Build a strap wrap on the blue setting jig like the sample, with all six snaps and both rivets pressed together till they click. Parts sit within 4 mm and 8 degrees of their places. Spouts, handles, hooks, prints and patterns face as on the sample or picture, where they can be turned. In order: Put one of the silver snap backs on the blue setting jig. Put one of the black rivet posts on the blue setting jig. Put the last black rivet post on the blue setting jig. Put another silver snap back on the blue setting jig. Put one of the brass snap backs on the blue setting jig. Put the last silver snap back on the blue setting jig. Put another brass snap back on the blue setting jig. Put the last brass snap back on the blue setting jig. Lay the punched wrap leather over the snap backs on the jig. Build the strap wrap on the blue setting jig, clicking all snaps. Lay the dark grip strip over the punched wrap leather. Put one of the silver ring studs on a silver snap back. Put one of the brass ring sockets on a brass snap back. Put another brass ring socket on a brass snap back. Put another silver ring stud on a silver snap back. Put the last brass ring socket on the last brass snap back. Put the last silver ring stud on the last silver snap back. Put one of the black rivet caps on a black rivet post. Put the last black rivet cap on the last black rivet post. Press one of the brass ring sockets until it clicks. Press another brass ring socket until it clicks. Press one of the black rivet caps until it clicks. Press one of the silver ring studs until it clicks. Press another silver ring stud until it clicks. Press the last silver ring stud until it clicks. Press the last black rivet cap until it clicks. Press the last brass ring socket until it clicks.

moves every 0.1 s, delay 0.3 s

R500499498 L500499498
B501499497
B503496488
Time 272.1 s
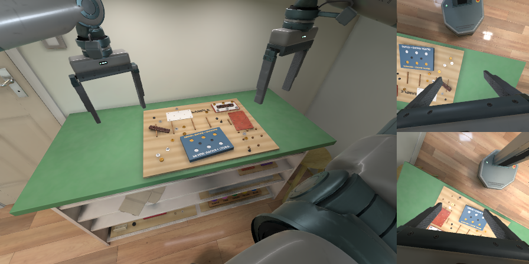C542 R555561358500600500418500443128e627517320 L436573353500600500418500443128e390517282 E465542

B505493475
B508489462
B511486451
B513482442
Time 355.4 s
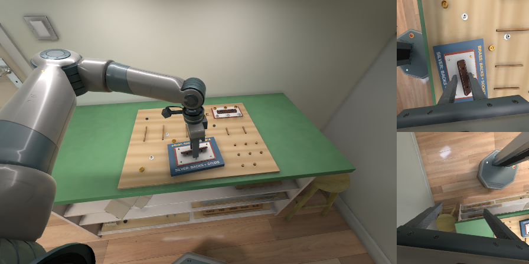C545 R632560273500600500403500522128e653517194 L493626349500600500479500598034e409544349 E512544

hold
hold
hold
hold
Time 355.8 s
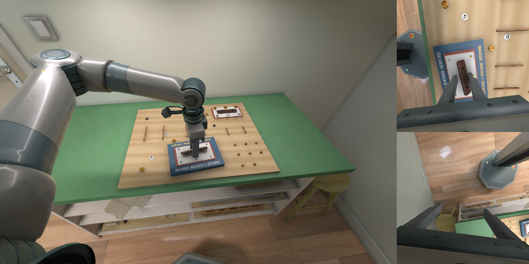C545 R632560273500600500403500522128e653517194 L493626349500600500479500598034e409544349 E512544

hold
hold
L499499500499500499500
hold
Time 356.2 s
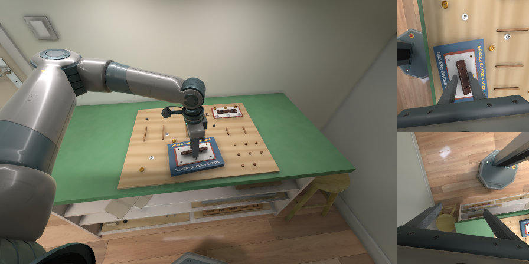C545 R632560273500600500403500522128e653517194 L493626349500600500479500598034e409544349 E512544

L498501500
L498502500
hold
hold
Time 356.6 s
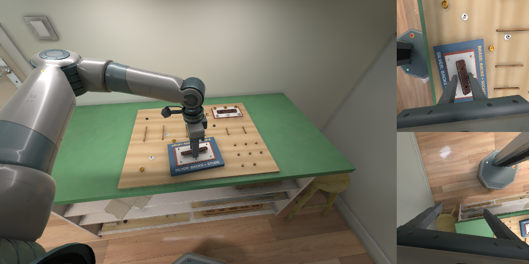C545 R632560273500600500403500522128e653517194 L493626349500600500479501598034e409544349 E512544

hold
L499500499500500500494
L499500498
hold
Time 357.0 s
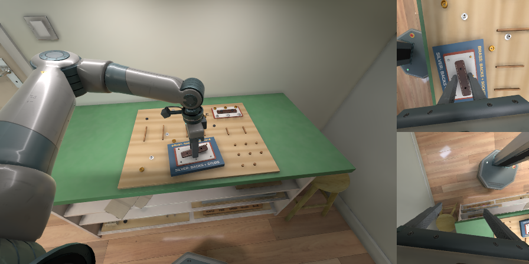C545 R633560273500600500403500522128e653517194 L493627349501600499479501598034e409545349 E512544

hold
hold
hold
hold
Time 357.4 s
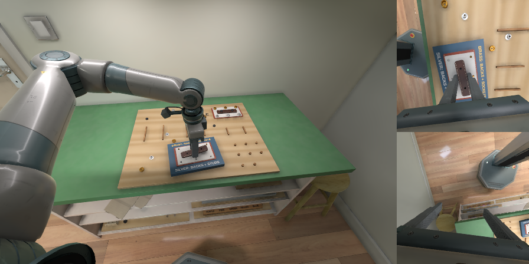C545 R632560273500600500403500522128e653517194 L493627349500600499479501598029e409545349 E512544

L500499499500503500500
L500499499500506500500
hold
hold
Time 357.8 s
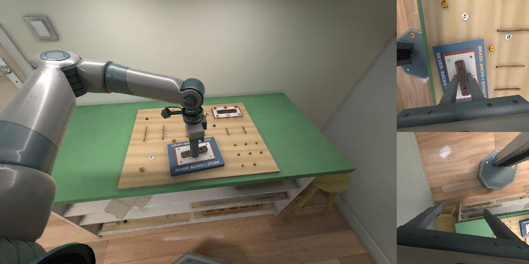C545 R632560273500600500403500522128e653517194 L493627349500600499479501598029e409545349 E512544

hold
L499500500
hold
hold
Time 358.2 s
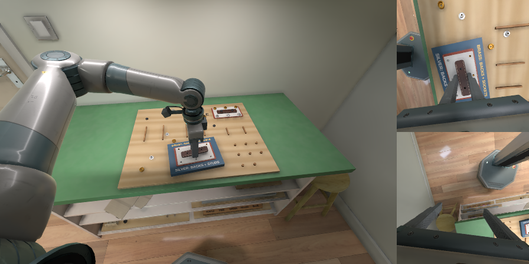C545 R632560273500600500403500522128e653517194 L493627349500600499484501599029e409545349 E512544

L499499500
hold
hold
L499499499501500500505
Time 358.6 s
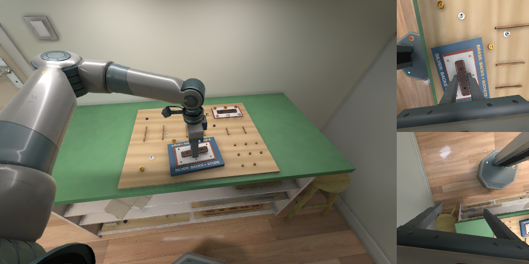C545 R632560273500600500403500522128e653517194 L493627349500600499484501599029e409545349 E512544

L499498499
hold
hold
hold
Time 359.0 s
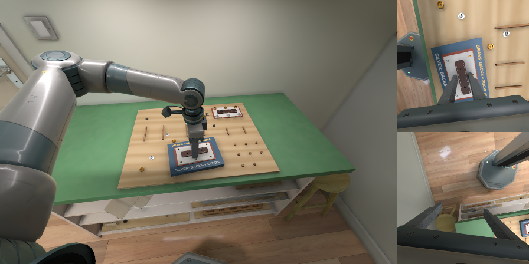C545 R632560273500600500403500522128e653517194 L493627349500600500484500599034e409545349 E512544

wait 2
L499492500
L498486501500501500500
L495484508500502499500
L492488516500504500500
L486491532500506500500
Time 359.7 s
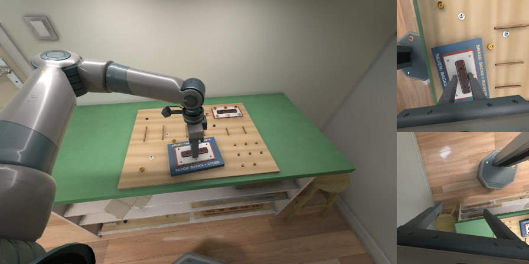C545 R632560273500600500403500522128e653517194 L493626349500600500484500599034e409545349 E512544

L481494546500509500500
L476496555500511500500e488501496
L475498558500512500500e491501497
L475498558500512500500
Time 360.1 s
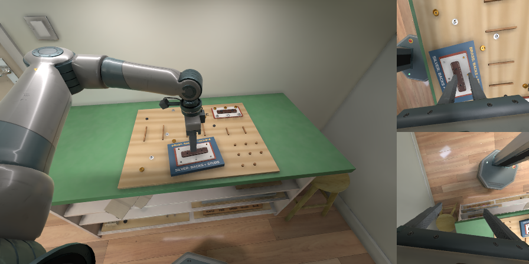C545 R632560273500600500403500522128e653517194 L491622354500600500488500599034e407543348 E512544

L476499559501512500500
L475500558501512500500
L475500559501512500500
L475499559501512500500
